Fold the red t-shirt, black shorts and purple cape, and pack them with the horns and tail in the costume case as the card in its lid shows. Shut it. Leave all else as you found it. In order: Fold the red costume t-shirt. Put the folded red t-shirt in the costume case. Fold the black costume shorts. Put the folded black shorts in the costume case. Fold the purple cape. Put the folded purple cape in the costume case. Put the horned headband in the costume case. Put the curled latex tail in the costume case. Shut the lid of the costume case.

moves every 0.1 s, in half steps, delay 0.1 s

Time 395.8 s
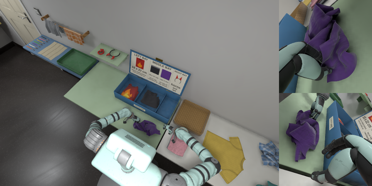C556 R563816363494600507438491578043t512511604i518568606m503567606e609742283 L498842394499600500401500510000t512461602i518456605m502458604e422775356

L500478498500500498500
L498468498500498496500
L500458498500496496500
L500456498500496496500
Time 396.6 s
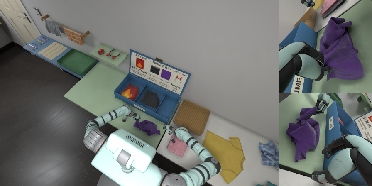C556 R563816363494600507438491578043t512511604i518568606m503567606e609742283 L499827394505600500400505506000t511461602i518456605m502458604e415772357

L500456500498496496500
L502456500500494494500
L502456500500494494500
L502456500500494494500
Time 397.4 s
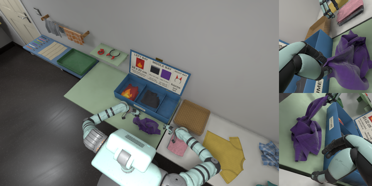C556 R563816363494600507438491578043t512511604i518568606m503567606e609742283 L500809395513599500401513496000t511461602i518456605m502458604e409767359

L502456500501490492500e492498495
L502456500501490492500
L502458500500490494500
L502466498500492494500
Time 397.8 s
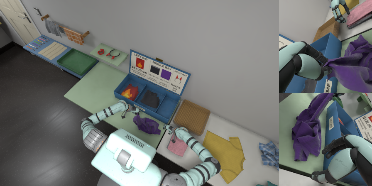C556 R563816363494600507438491578043t512511604i518568606m503567606e609742283 L501800395518598502402518489000t511461602i518456605m502458604e407766358

L502474498500494496500
hold
L500494498
L500496498502500498500
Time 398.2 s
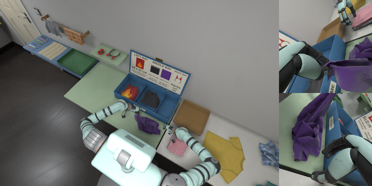C556 R563816363494600507438491578043t512511604i518568606m503567606e609742283 L501796395520598503403520485000t511461602i518456605m502458604e406765359

hold
L500496498500500500500
hold
hold
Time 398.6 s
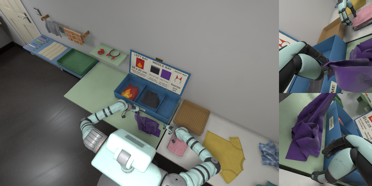C556 R563816363494600507438491578043t512511604i518568606m503567606e609742283 L501796396521598504403521485000t511461602i518456605m502458604e406765358

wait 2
R498494496502500500500 L498488498500498498500
R496490494504500502500 L498476498500496496500
R497488492504502504500 L500462498500494494500
R495486490506504504500 L500454498501492492500
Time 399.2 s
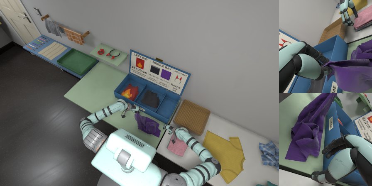C556 R563815362493599509438489578043t512511604i518568606m503567606e610742282 L501793396522597504404523483000t511461602i518456605m502458604e404764359

R495484488506504504500 L498450500503492492500
R495484488506504504500 L498450500503492492500e496496502
R495484490506504504500 L500450500501492492500
R495484490506504504500 L500450500501492492500
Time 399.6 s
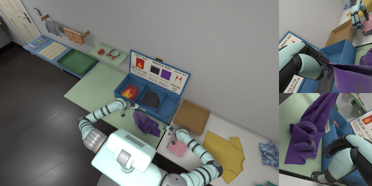C556 R562812361491599512441485579043t512511604i518568606m503567606e611742279 L501783396527596507406528478000t511461602i518456605m502458603e403763359

R495484490506504504500 L498450502503492492500
R495482490506502504500 L498450500503492492500
R497484490506502502500 L498450500503492492500
R495484490506504502500 L498450502503494492500
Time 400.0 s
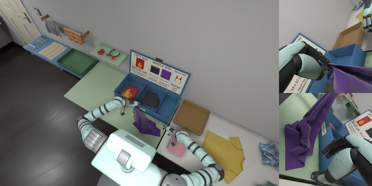C556 R561808359488598517443479580043t512511604i518568606m503567606e612743273 L501771397533594510410534472000t511461602i518456605m502458603e401760361

R495484490508504505500 L498450502503494492500e500492506
R497484490508504505500 L498452502502492494500e502494506
R497482490506504504500 L498452502502492494500
R495484492506504504500 L496450500503494492500
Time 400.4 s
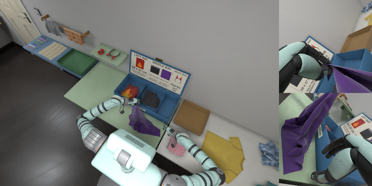C556 R560806357486596522446474580043t512511604i518568606m503567606e613744269 L501762398536592513413539469000t511461602i518456605m502458603e401758362

R495484492508504505500 L496450500503494492500
R497482492508504505500 L498450502503494492500
R497484490506504504500 L498450502503494492500
R497484492506504502500 L498452502503494492500
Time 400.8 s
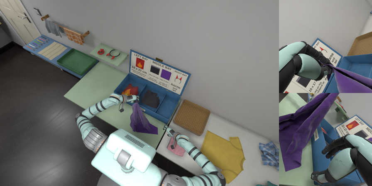C556 R559802356483595527450468580043t512511604i518568606m503567606e612746265 L500751398541590516417544466000t511461602i518456605m502458604e400754364

R494484494508502503500 L498452502505494492500e505490510
R493484491508502505500 L496450502505494492500e503490510
R492482493506504504500 L496450502502494494500e503484514
R490482495506504504500 L496450504502494494500
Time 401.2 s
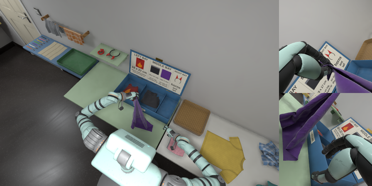C556 R558799355481593532453463580043t512511604i518568606m503567606e612749260 L500741400545587521421549463000t511461602i518456605m502458604e400751367

R488484497508504505500 L496452504505494492500
R488484497508504503500 L496452504505494492500
R488482497508504503500 L494450504503494492500
R486482499508504505500 L494450504502494494500
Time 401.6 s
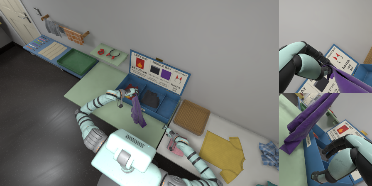C556 R556796354480591537456458579043t512511604i518568606m503567606e610753257 L499731401548584525426554461000t511461602i518456605m502458604e401747370

R484484501508504505500 L494450504504494494500e505484512
R484484501508504503500 L494450504505494492500
R484482501508502503500 L494452504505494492500
R484482501508504505500 L494452506505496492500
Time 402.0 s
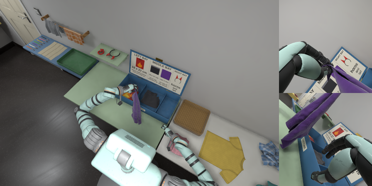C556 R553792355479588543460452578043t512511604i518568606m503567606e606758254 L498720403551581529430559459000t511461602i518456605m502458604e401742373

R482482503508504505500 L494452506504496494500
R480482502508504503500 L494450506504494494500
R480482502508504503500 L494450506505494492500
R484482503508504503500 L494454506505496492500
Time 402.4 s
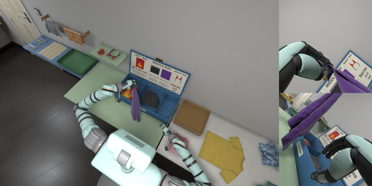C556 R549789356477585548464447576043t512511604i518568606m503567606e602764253 L497710405553578534434563458000t511461602i518456605m502458604e401736375

R486486501506502502500 L494462504e505488508
R490490501504502502500 L496472502502498496500
R496494500 L498484500
L500492498
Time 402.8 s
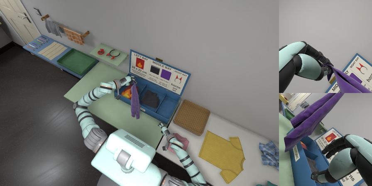C556 R546786357477582552466443575043t512511604i518568606m503567606e598768253 L496702406556575537438567458000t511461602i518456605m502458603e402733377

L500496496
hold
hold
R498496498
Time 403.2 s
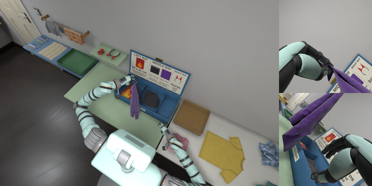C556 R546786357477582553467443575043t512511604i518568606m503567606e598768253 L496701406556574537438567458000t511461602i518456605m502458603e402733377

hold
L500498496
hold
hold
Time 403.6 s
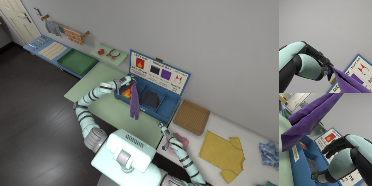C556 R545786357477582553467443575043t512511604i518568606m503567606e598768253 L496701406556574537438567458000t511461602i518456605m502458603e402733377

hold
hold
hold
hold
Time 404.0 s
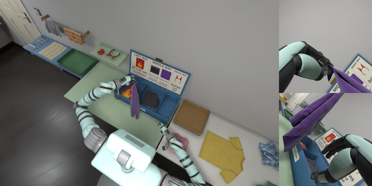C556 R545786357477582553467443575043t512511604i518568606m503567606e598768253 L496701406556574537438567458000t511461602i518456605m502458603e402733377

hold
hold
hold
hold
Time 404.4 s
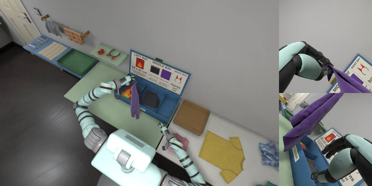C556 R545786357477582553466443575043t512511604i518568606m503567606e598768253 L496701406556574537438567458000t511461602i518456605m502458603e402733377

hold
hold
hold
hold
L498496496504502506500
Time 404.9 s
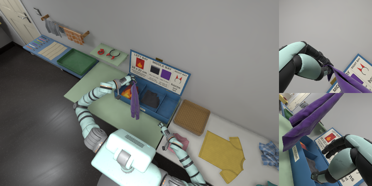C556 R545786357477582553466443575043t512511604i518568606m503567606e598768253 L496701406556574537438567458000t511461602i518456605m502458603e402733377

L498496496509504513500
L496496494515508517500
L494496494518512521500
L496496494520512524500
